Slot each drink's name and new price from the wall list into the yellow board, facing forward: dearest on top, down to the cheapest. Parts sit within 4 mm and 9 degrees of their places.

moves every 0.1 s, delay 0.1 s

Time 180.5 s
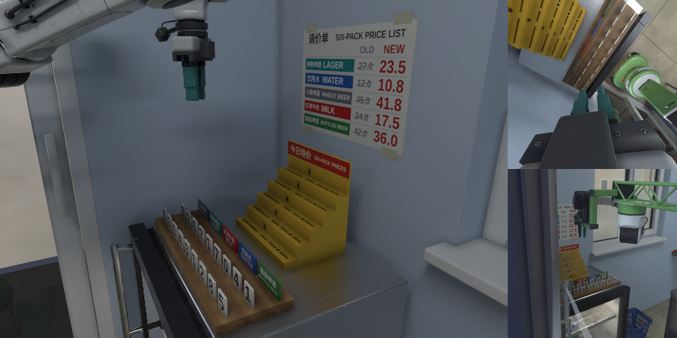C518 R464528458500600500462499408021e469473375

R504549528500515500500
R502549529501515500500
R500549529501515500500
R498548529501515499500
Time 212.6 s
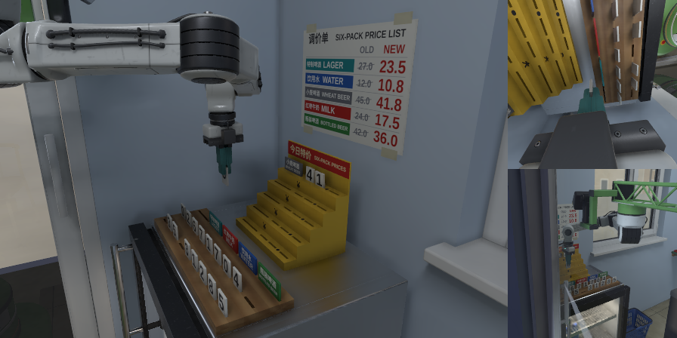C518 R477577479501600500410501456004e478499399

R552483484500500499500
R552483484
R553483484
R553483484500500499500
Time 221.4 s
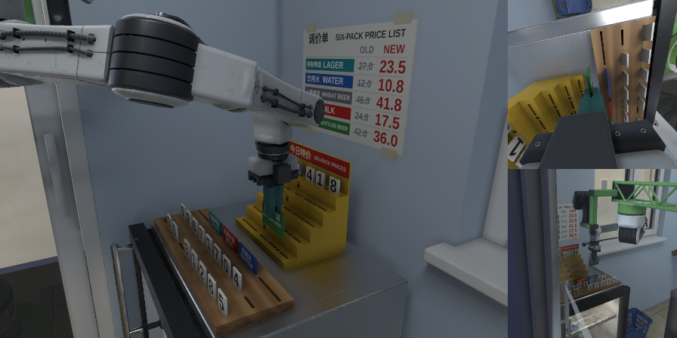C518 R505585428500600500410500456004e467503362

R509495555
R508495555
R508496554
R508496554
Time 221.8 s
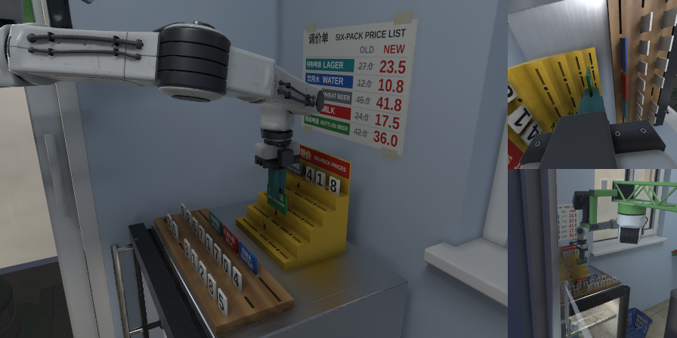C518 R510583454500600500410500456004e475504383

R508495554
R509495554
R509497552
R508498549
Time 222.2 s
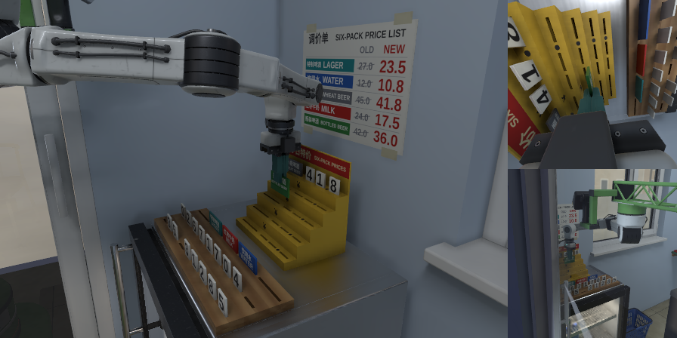C518 R514582477500600500410500456004e478505406

R506499539
R504501527
R503504514
R501505506
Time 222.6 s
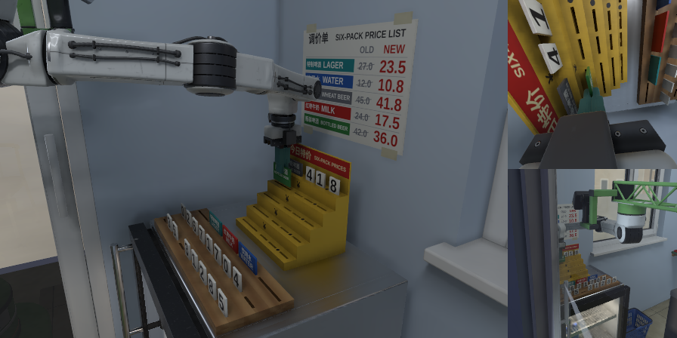C518 R517582494500600500410500456004e475507425

R501504501
hold
hold
hold
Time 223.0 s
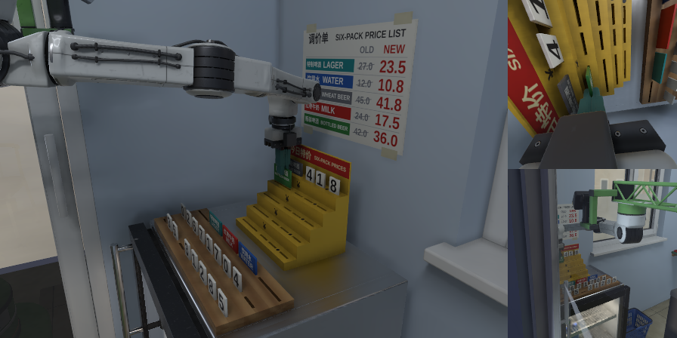C518 R517583496500600500410500456004e475509427

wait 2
R500501500
R500503500
R499505499
R499506499
R500506500
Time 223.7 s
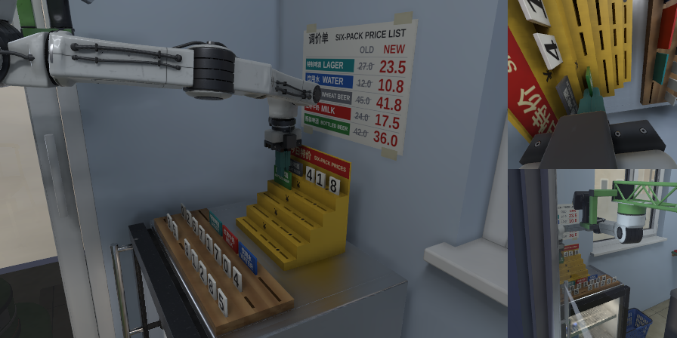C518 R517585496500600500410500456004e475509427

R500506500500500501500
R500505500
R499504500
R500502500
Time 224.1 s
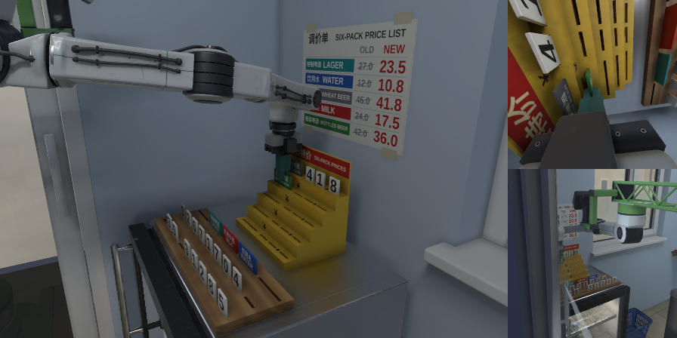C518 R517587496500600500410500456004e474511428

hold
R500500499
hold
R500500500500500500514
R500500500500500500506
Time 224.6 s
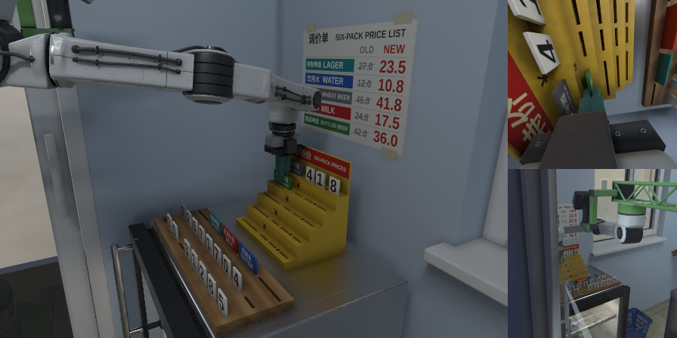C518 R517588496500600500410500456004e474511428

hold
hold
hold
hold
hold
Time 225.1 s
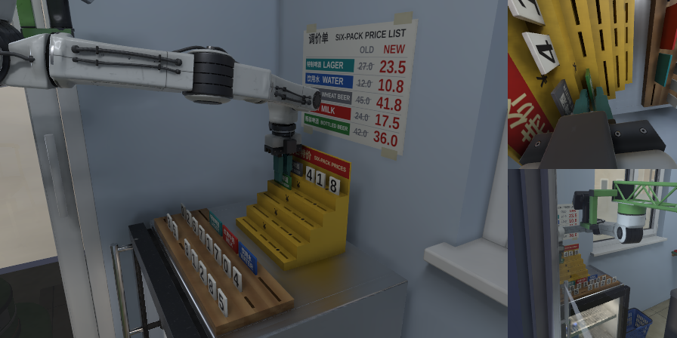C518 R517588495500600500410500456012e474511428

hold
hold
hold
R499488500
R498478499
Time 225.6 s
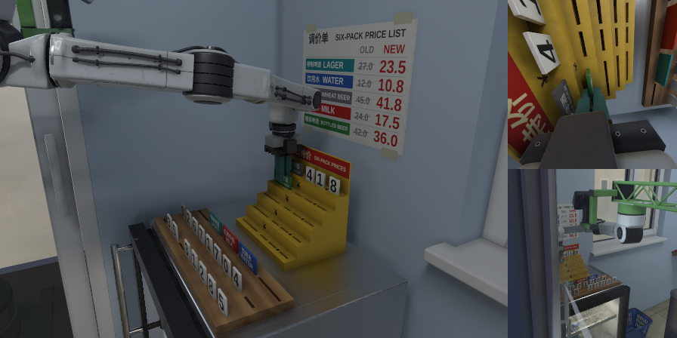C518 R517588496500600500410500456010e474511428

R490480498
R478491496
R465502493
R456510491500501500511
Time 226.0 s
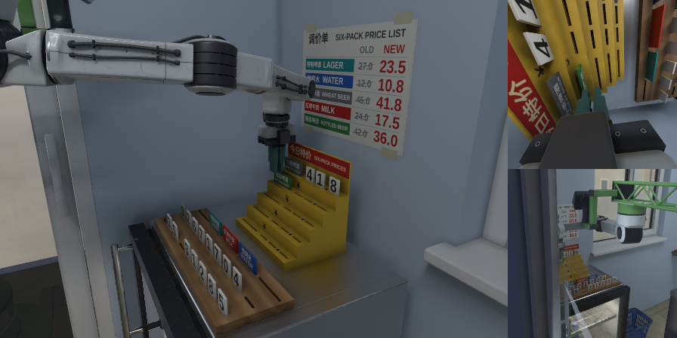C518 R511581495500600500410500456010e476507423

R452513491
R451514491
R451514491
R451514490e500509487
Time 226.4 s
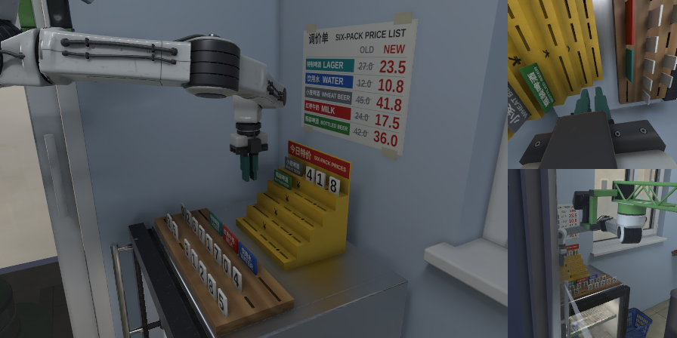C518 R491587491501600500410501457018e477507413

R451514490e500507490
R451515491e500505494
R451514491e499508499
R450514491e499508500
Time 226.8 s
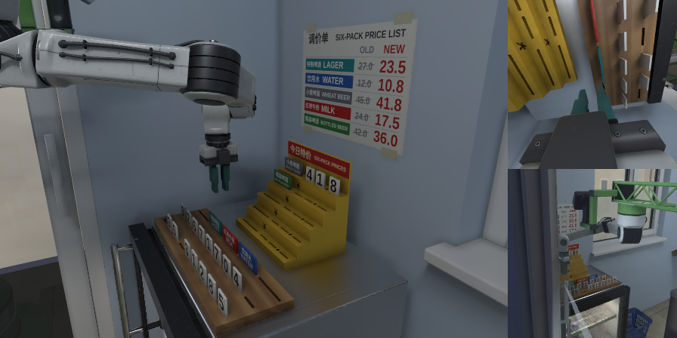C518 R470594487500600500410501457021e477509409

R451514491500499500500e499508503
R451515491
R454515491
R458515491
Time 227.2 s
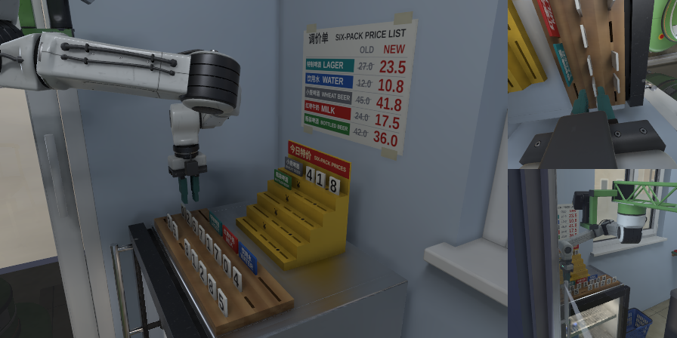C518 R451599484501600500410501456021e477513410

R468512494
R478510496
R489508498
R496506499
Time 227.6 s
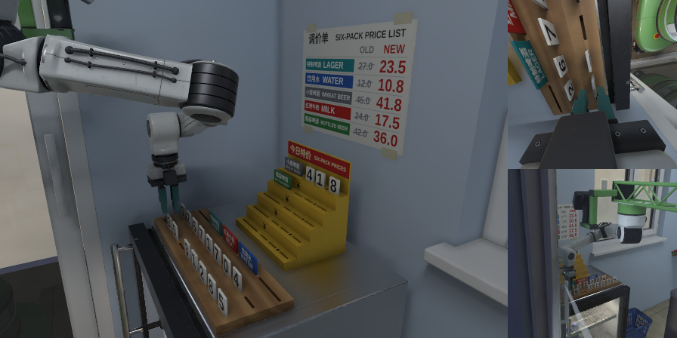C518 R437605481501600500410501456021e476517414

R499503499
hold
R500500500
hold
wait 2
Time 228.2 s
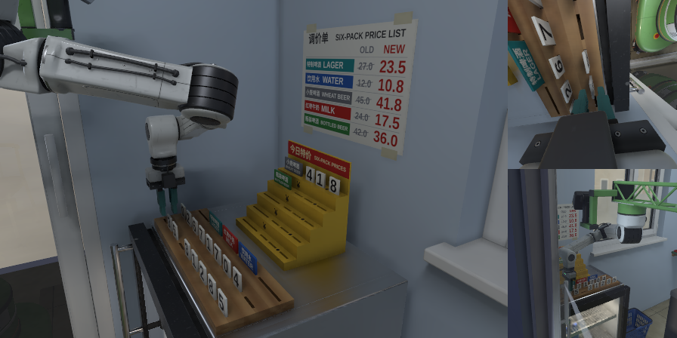C518 R436606481500600500410500456021e475519414

R500512500
R501522500500500500479
R501519500
R500509500
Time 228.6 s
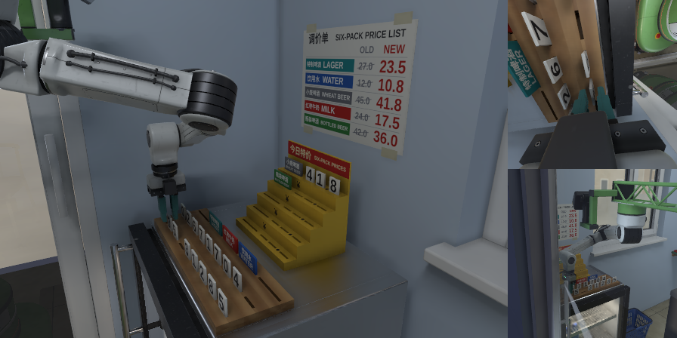C518 R437612481500600500410500456021e475521415

R500503500
hold
hold
hold
